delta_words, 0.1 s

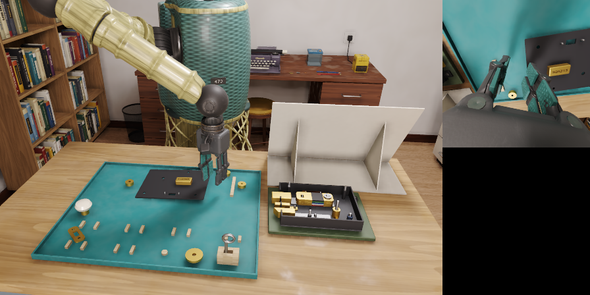R -24 566 885, 1 100 2, -85 -1 53, 36. Base. Camera 641, 0 48 88, 100 0 0

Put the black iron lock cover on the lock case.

R left 14 down 2 away 6 cw 9 B500500500
